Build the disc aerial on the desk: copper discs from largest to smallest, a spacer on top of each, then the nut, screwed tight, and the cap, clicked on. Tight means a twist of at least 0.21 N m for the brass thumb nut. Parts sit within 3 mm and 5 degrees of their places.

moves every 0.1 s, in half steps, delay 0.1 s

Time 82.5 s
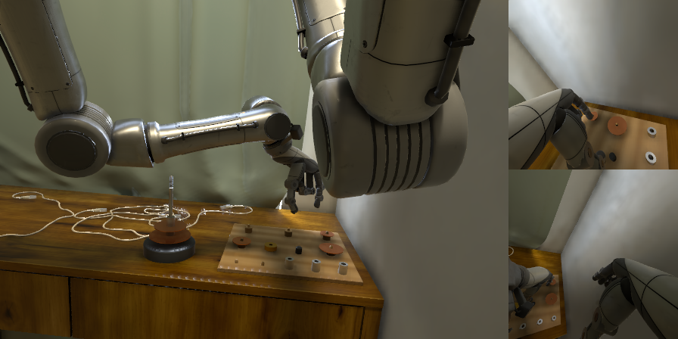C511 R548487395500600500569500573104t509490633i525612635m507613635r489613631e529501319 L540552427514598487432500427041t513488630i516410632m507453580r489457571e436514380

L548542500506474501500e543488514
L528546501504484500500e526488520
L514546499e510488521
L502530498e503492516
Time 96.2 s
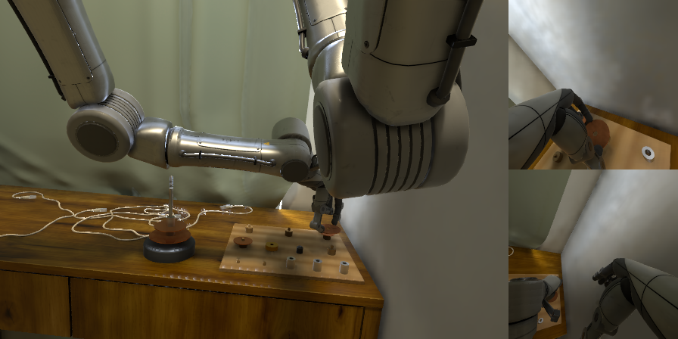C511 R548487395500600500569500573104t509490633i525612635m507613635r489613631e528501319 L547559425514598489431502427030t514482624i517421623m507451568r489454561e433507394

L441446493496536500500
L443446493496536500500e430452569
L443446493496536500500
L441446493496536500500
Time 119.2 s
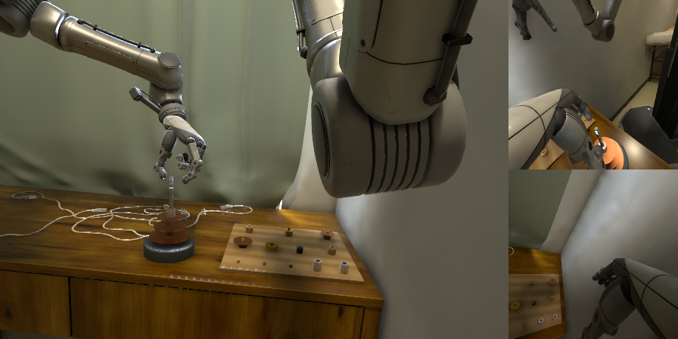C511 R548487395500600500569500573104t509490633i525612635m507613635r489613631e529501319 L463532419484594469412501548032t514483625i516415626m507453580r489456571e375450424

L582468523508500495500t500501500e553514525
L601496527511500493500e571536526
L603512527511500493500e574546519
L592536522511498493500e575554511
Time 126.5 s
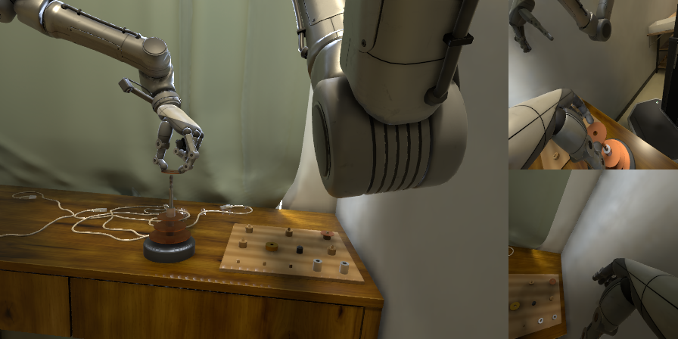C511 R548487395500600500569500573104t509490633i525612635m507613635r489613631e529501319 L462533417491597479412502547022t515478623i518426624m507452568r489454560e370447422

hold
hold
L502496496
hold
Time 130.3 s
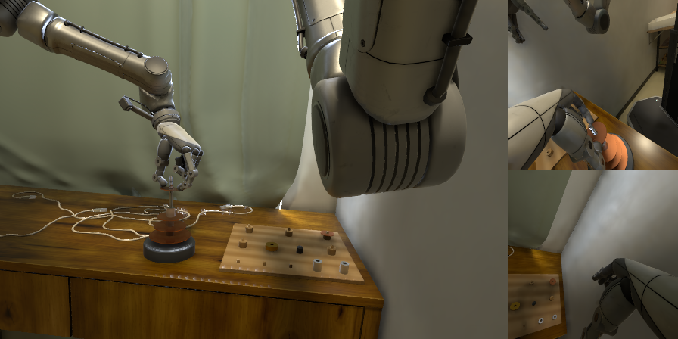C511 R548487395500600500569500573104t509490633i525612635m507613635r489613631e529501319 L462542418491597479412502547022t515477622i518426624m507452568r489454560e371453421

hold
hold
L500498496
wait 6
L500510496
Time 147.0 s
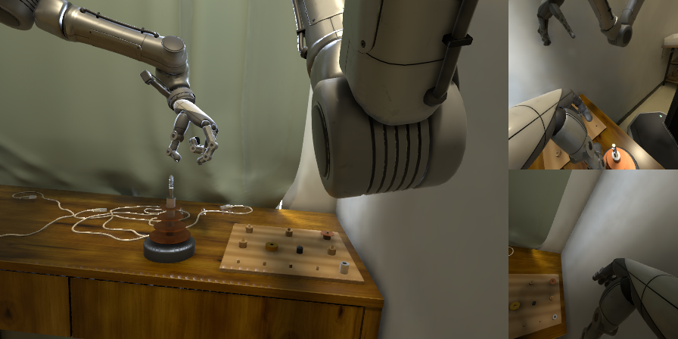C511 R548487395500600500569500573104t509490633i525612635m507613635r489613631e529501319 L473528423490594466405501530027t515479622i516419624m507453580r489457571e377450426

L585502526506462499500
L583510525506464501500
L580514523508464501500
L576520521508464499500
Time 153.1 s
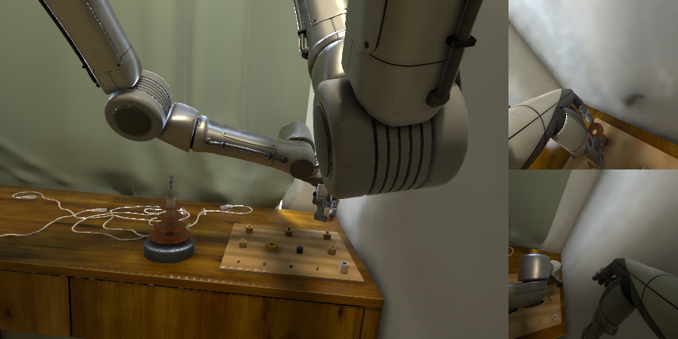C511 R548487395500600500569500573104t509490633i525612635m507613635r489613631e528501319 L553562447515598491437502422014t516471622i518427623m507453573r489455565e446499402

L446452483498532500500
L438446480498536500500e417468556
L438446478498536500500e417456560
L438446478496538500500e423448557
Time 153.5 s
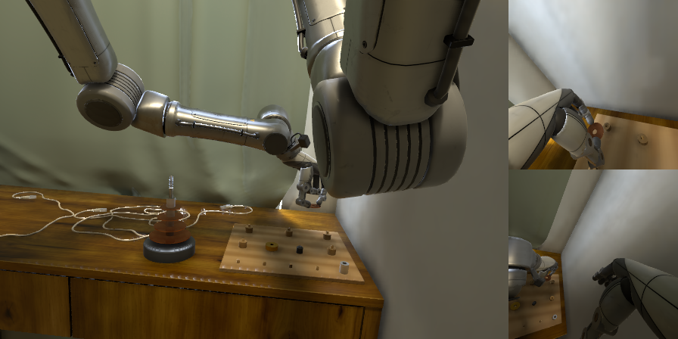C511 R548487395500600500569500573104t509490633i525612635m507613635r489613631e528501319 L540551443512598487420502440014t516471622i518427623m507453573r489455565e428494412

L438446478496538500500e429442555
L438444478496538500500
L438446478496538500500
L438446480496538500500
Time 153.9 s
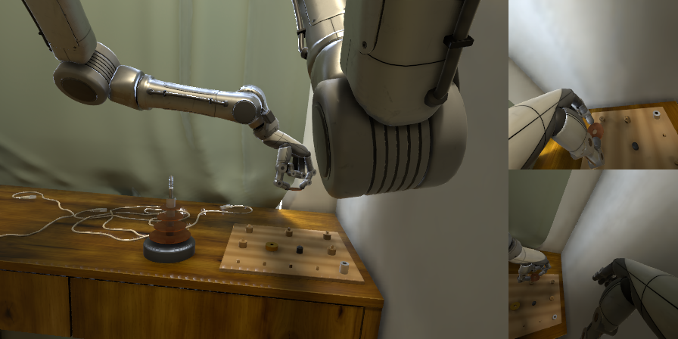C511 R548487395500600500569500573104t509490633i525612635m507613635r489613631e529501319 L527540439508598483407502464014t516471622i518427623m507453573r489455565e412481423

L436448478496538500500
L434454476496538500500
L427462475496538500500
L415470472496536500500
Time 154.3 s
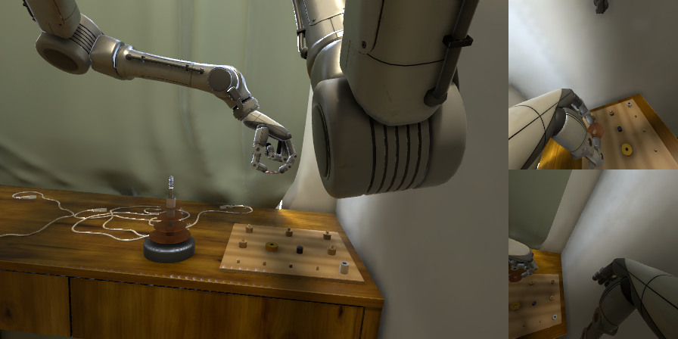C511 R548487395500600500569500573104t509490633i525612635m507613635r489613631e529501319 L512531434503598480400502491014t516471622i518427623m507453573r489455565e400465429

L405478469498534500500
L399488467498534500500
L396496465496534502500
L398498465496534502500
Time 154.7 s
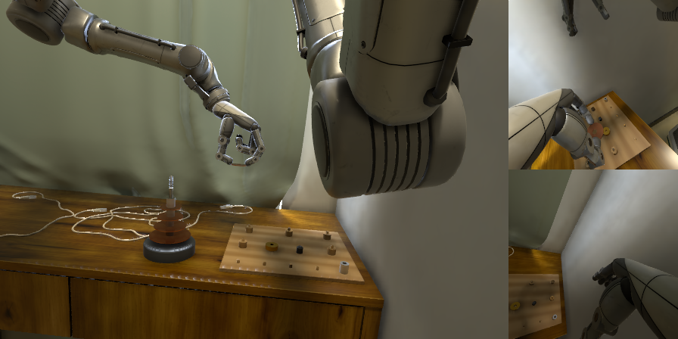C511 R548487395500600500569500573104t509490633i525612635m507613635r489613631e529501319 L490528427498598480401502516014t516471622i518427623m507453573r489455565e385452429

L398498465496534500500
L399498467496532500500
L405498467498532502500
L427498475498526502500
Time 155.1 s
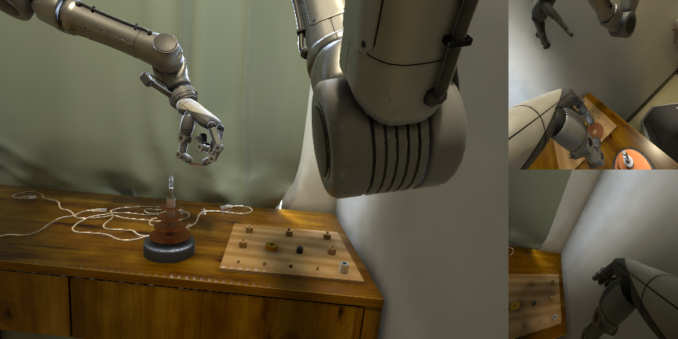C511 R548487395500600500569500573104t509490633i525612635m507613635r489613631e529501319 L468528420494598480408502540014t516471622i518427623m507453573r489455565e373441426

L452502482498518502500
L475510490498510500500
L485518493
L493522495
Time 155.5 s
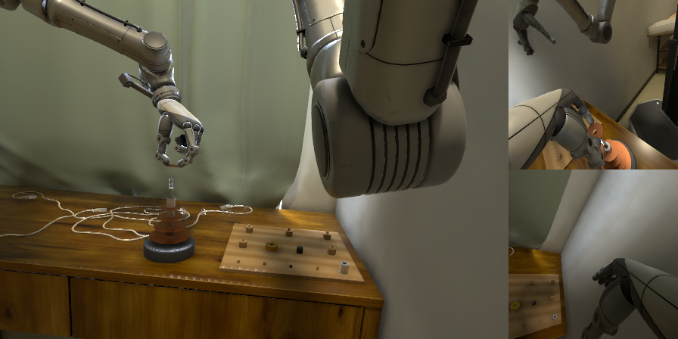C511 R548487395500600500569500573104t509490633i525612635m507613635r489613631e529501319 L461531418492598479412503547014t516471622i518427623m507453573r489455565e371440424

L498520496500500502500
L500512498
hold
L500498496
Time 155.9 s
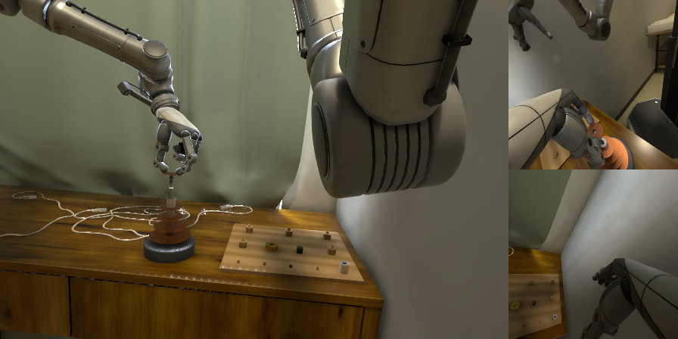C511 R548487395500600500569500573104t509490633i525612635m507613635r489613631e529501319 L461534418491597479412502547014t516471622i518427623m507453573r489455565e371442424

hold
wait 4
Lt500494499i501506499m500499499
Lt500494499
L500500498t500495499
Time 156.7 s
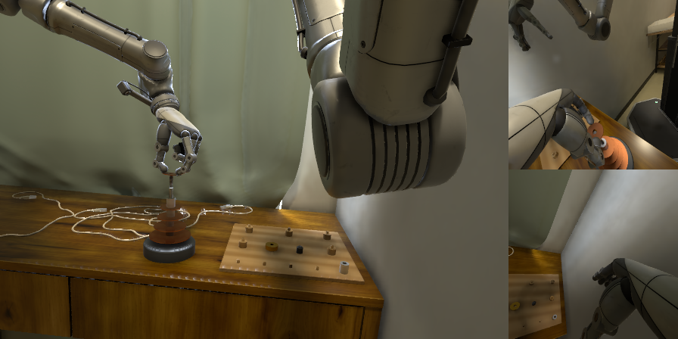C511 R548487395500600500569500573104t509490633i525612635m507613635r489613631e529501319 L461534418491597479412502547014t516471622i518427624m507453572r489455565e371442424

L500502498t500495499
L500504496t500495499
L500504496t500495499
L500502498t500495499
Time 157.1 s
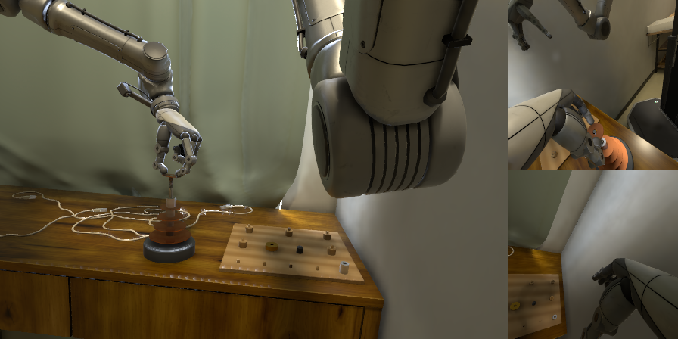C511 R548487395500600500569500573104t509490633i525612635m507613635r489613631e529501319 L461535418491597479412502547015t516471622i518428624m507452572r489455565e371443424

Lt500495499
Lt500495499
Lt500495499
L502500496t500495498
L502508496t500495498
L500516498t500495499
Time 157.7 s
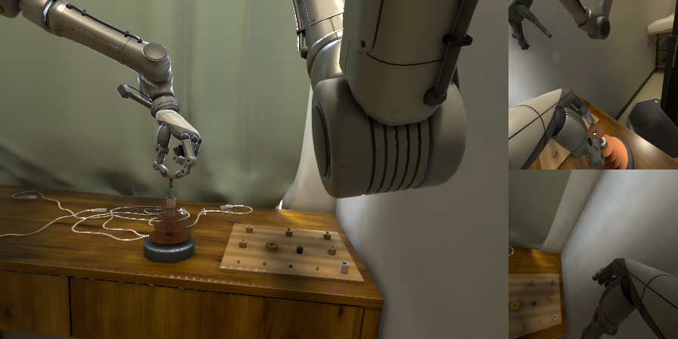C511 R548487395500600500569500573104t509490633i525612635m507613635r489613631e529501319 L461536418491597479412502547015t516471622i518428624m507452572r489455565e372444424

L500522498t500495499
L500524496
L500520496
L500514498
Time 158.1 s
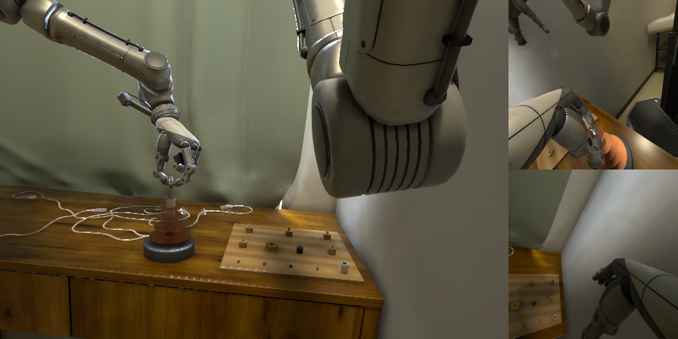C511 R548487395500600500569500573104t509490633i525612635m507613635r489613631e529501319 L461541418491597479412502547015t516471622i518428624m507452572r489455565e373448424

hold
hold
hold
L500508496
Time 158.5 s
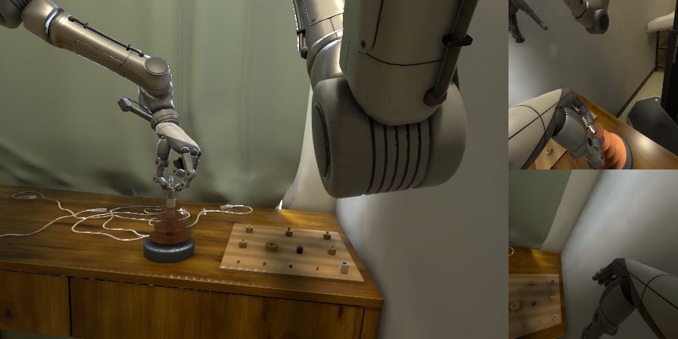C511 R548487395500600500569500573104t509490633i525612635m507613635r489613631e529501319 L461542418491597479412502547015t516471622i518428624m507452572r489455565e373448423

L500518496
L500520498
L500516498
L500508496
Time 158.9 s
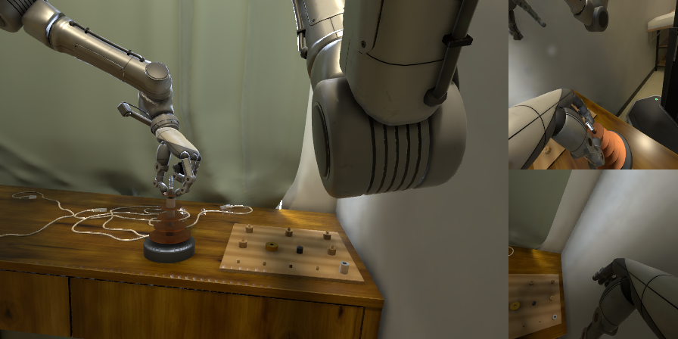C511 R548487395500600500569500573104t509490633i525612635m507613635r489613631e529501319 L461546418491597479412502547015t516471622i518428624m507452572r489455565e374452423

hold
L500500496
hold
Li500505498
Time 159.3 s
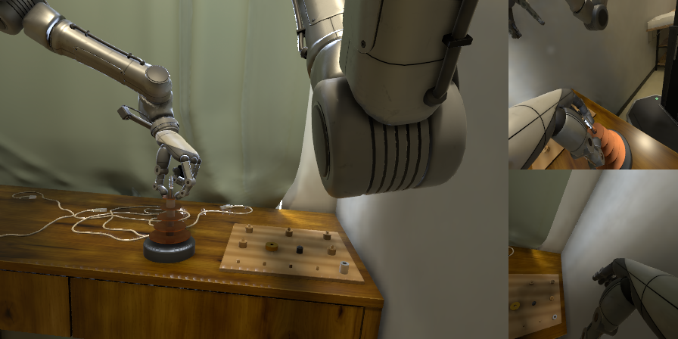C511 R548487395500600500569500573104t509490633i525612635m507613635r489613631e529501319 L461547418491597479412502547015t516471622i518428624m507452572r489455565e374452423

Lt500497501i499501503m500500501
Lt497509510i498486511m500500502r500500501
Lt494527513i497469512m500501505r500501503
Lt494532509i498465505m500500506r500501505
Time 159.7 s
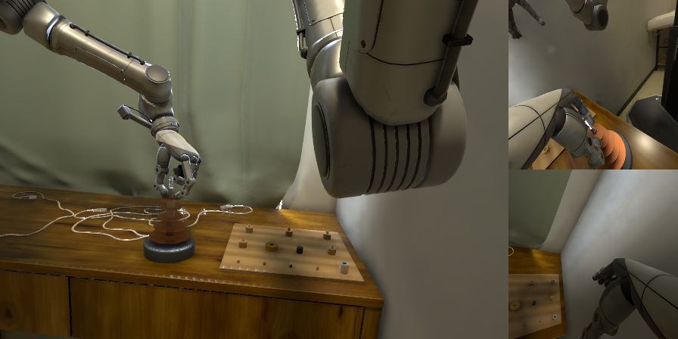C511 R548487395500600500569500573104t509490633i525612635m507613635r489613631e529501319 L461547418491597479412502547024t515476629i516419633m507453574r489456566e374452423

Lt495528500i501479499m500500505r500501505
Li502490498
Lt499508498
hold
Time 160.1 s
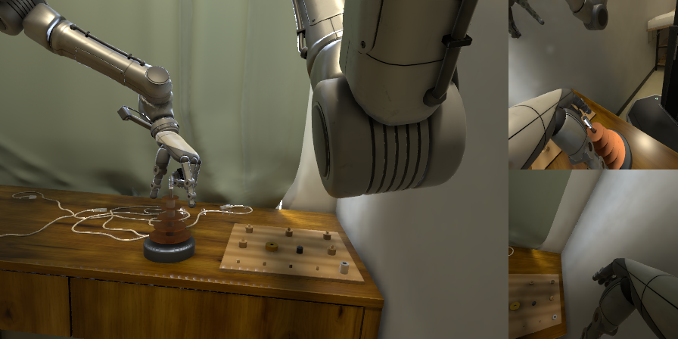C511 R548487395500600500569500573104t509490633i525612635m507613635r489613631e529501319 L461547418491597479412502547071t509508633i516389634m507453580r489457571e374452423

hold
L500480498t501494501i500507501e501484506
L500458500t502491501i500510501
L502432502t502489500i500511500
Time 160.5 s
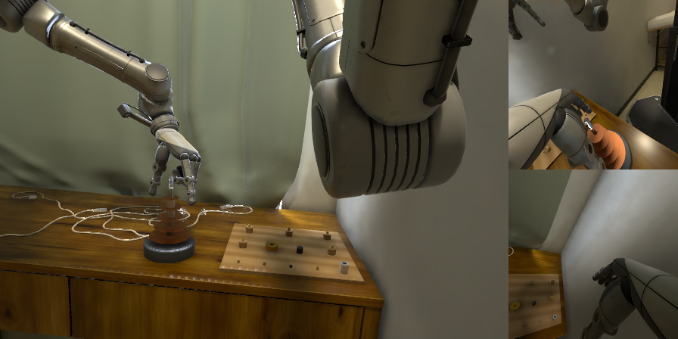C511 R548487395500600500569500573104t509490633i525612635m507613635r489613631e529501319 L461543418491597480412502547064t510505634i517395636m507453580r489457571e373448424

L508416503500498500500t502490500i500510500
L528428499498490500500t502490500i500510500
L550452495496482500500t502490500i500510500
L572476493496474498500t502489500i500511500
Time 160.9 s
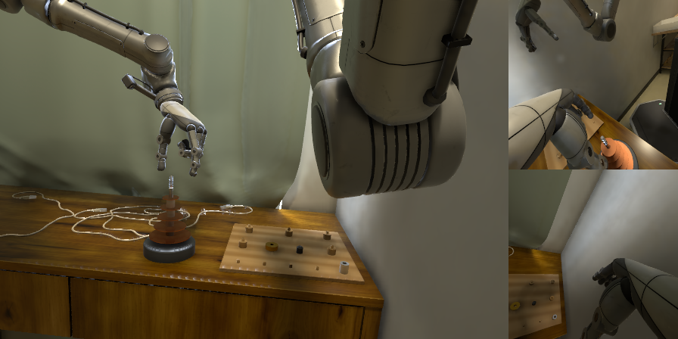C511 R548486395500600500569500573104t509490633i525612635m507613635r489613631e529501319 L466528419492597478409502541045t512492634i517409635m507453580r489457571e373441425

L583492490496468498500t502489500i500511500
L591502488496464498500t502490500i500511500
L595508485496464498500t501491500i499511500
L587514486496466498500t501493500i500505500
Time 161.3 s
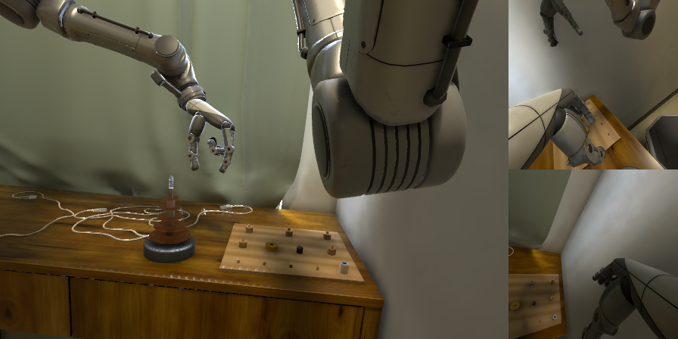C511 R548487395500600500569500573104t509490633i525612635m507613635r489613631e529501319 L486529417498596473402503517025t514479634i516423635m507453580r489457571e381451427

L577520487496468498500t501493500i500505500
L575528487498466498500t499500500i501505499
L581534488498464496500t500496499i501510498m500500498r500499498
L585538488498464496500t500499500i499500500m500500501r500500501
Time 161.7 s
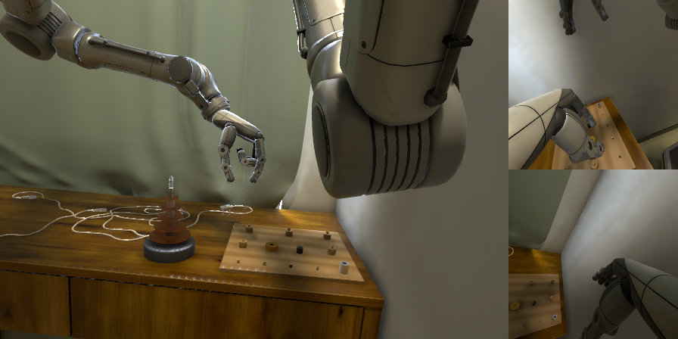C511 R548487395500600500569500573104t509490633i525612635m507613635r489613631e529501319 L504534415506595470400504492017t515474634i517430635m507453579r489457571e390469424

L587542486498464498500t499500500i499497501r500500501
L589542486498464498500t500496500i500501500m499500500r499500500
L587542486496464498500t500500501i500499500m499500500r499500500
L587542486498464498500t500499500i500501500r500501500
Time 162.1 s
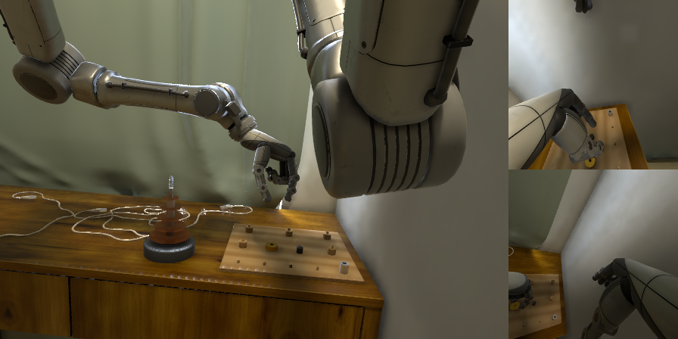C511 R548487395500600500569500573104t509490633i525612635m507613635r489613631e529501319 L523543413515594469406504466014t515471634i517430635m506453580r489456571e404490413

L587542486498464498500i499498500m500500501r501500500
L587542486498464500500t500499500
L583542486498464500500
L569544488498470500500
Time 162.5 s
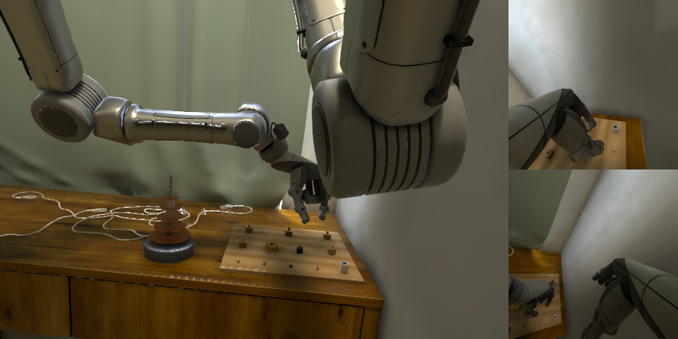C511 R548487395500600500569500573104t509490633i525612635m507613635r489613631e529501319 L542552411523593471418502443015t515471634i516428635m507453580r490457571e422505398

L549548489500478500500
L528546493502486498500
L510544495
L502526496
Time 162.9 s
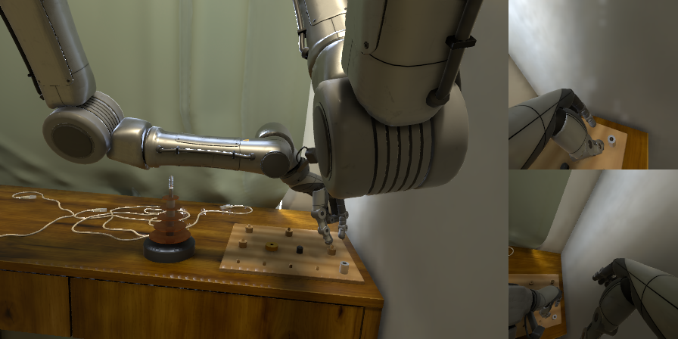C511 R548487395500600500569500573104t509490633i525612635m507613635r489613631e529501320 L550562410526593473425502434014t515471634i516428635m507453581r490457571e431510389

L500508496
hold
hold
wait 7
L507506489
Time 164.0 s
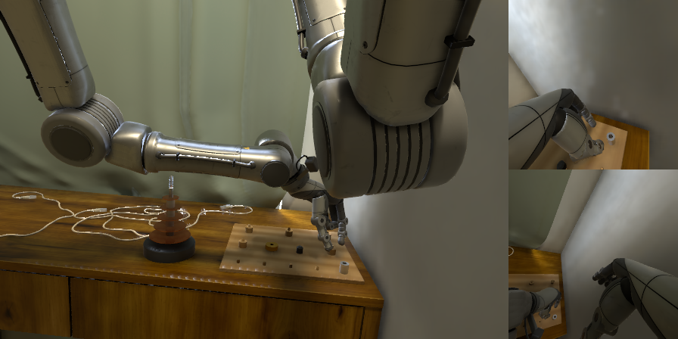C511 R548487395500600500569500573104t509490633i525612635m507613635r489613631e529501319 L550563410526593473425502434014t515471634i516428635m507453581r490457571e431511388

L514514479
L518518474
L518522472
L512524481
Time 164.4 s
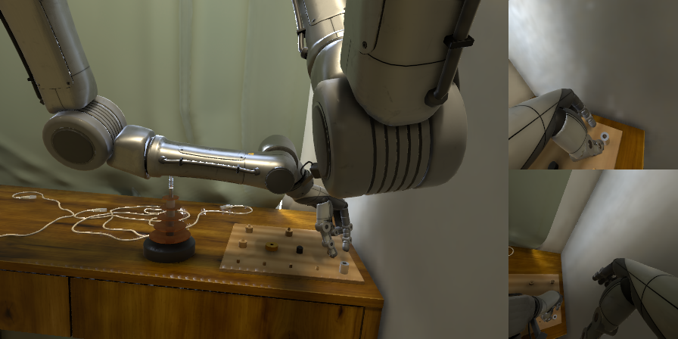C511 R548487395500600500569500573104t509490633i525612635m507613635r489613631e529501319 L553566406526593473425502434014t515471634i516428635m507453581r490457571e434512384

L507522489
L502520496500500500500
L500518498
L500510498
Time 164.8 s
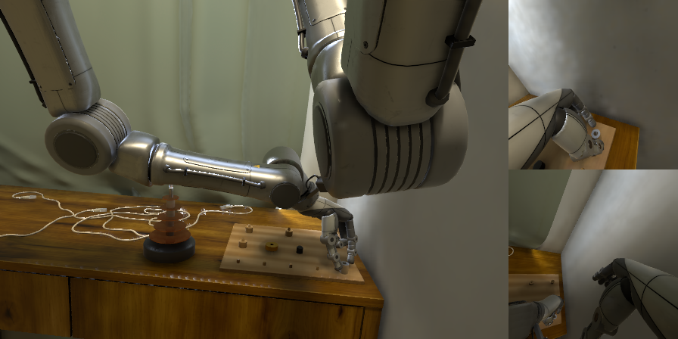C511 R548487395500600500569500573104t509490633i525612635m507613635r489613631e529501320 L554572404526593473425502434014t515471634i516428635m507453581r490457571e436513382

hold
hold
Lt500498500
Lt501495500i500503501
Lt501495500
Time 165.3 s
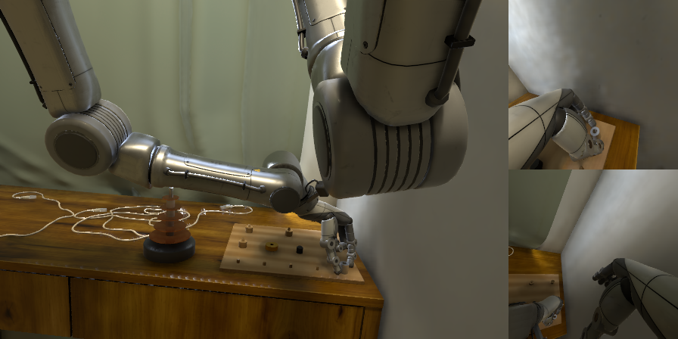C511 R548487395500600500569500573104t509490633i525612635m507613635r489613631e529501319 L554573404526593473425502434012t515469634i516428635m507453580r490457571e437513381

Lt501495500i501504500
Lt501496500i501507500
Lt501496500
Lt500500499i500501500
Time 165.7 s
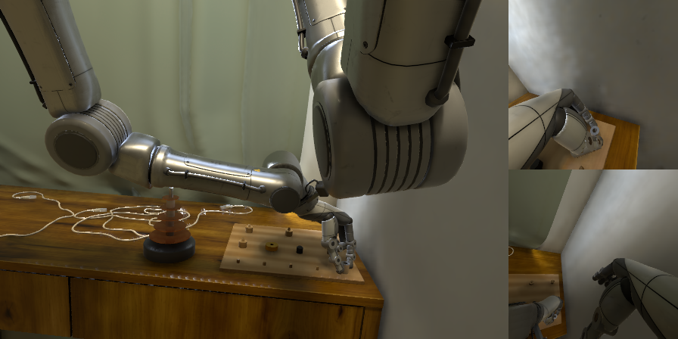C511 R548487395500600500569500573104t509490633i525612635m507613635r489613631e529501319 L554573404526593473425502434005t516465635i517434636m507453580r490457571e437513381

Lt500494498i500505498m500500499
Lt501489497i501510496m500500496r500500497
Lt501485496i502514495
Lt501486496m500500497r500500497
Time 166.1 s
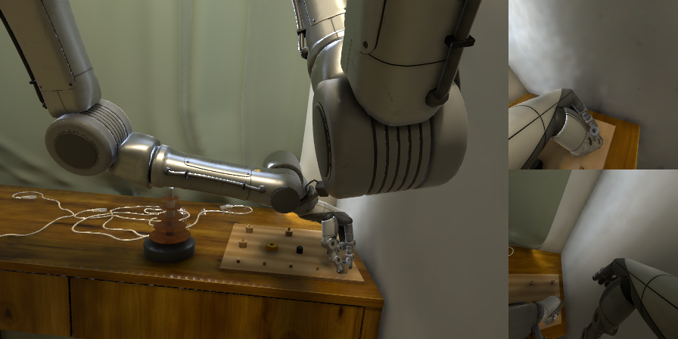C511 R548487395500600500569500573104t509490633i525612635m507613635r489613631e529501319 L554573404526593473425502434003t516464634i517435635m507453577r490456569e437513381

L500492498t501486496m500500497r500500497e501494512
L500484498t501486496m500500497r500500497e499492514
L498474498t501486496m500500497r500500497e499494512
L500466496t501486496m500500497r500499497e499496510
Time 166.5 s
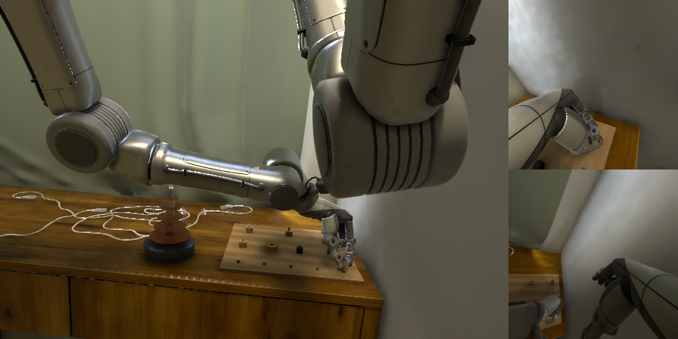C511 R548487395500600500569500573104t509490633i525612635m507613635r489613631e529501319 L554570404526593473425502434003t516463634i517435635m507452574r490456565e436512383

L500466498t501486496m500500497r500499497
L500470498t501486496m500500497
L500480498t501486495m500500497r499499498
Lt501486495m500500497
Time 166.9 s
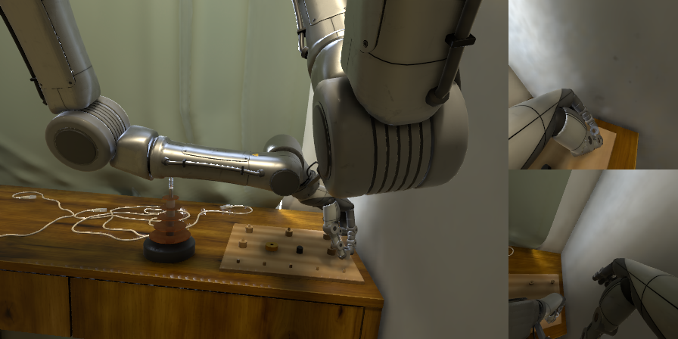C511 R548487395500600500569500573104t509490633i525612635m507613635r489613631e529501319 L554564404526593473425502434003t516463634i517435635m507452570r489455562e435512385

Lt501486495m500499497r500499499
Lt500486496r500499499
L498496498500502500500t500486496r500499499
L486486499500508500500t500486496
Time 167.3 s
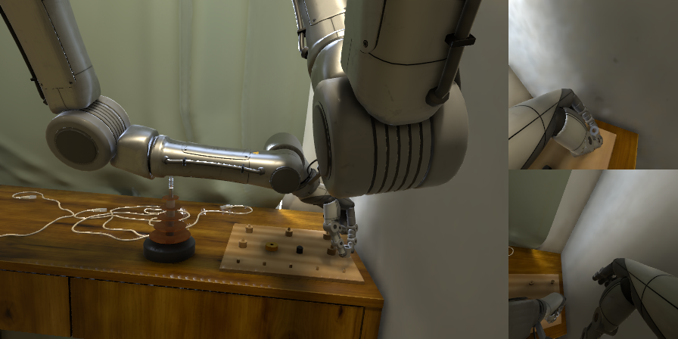C511 R548487395500600500569500573104t509490633i525612635m507613635r489613631e529501319 L554564404526593473424502435004t516463634i517435635m507451568r489454560e435511385

L472472503500514500500t500486496
L455454508500522500500t500486495
L439440510500530500500t500486495
L431434510500534502500t500486495
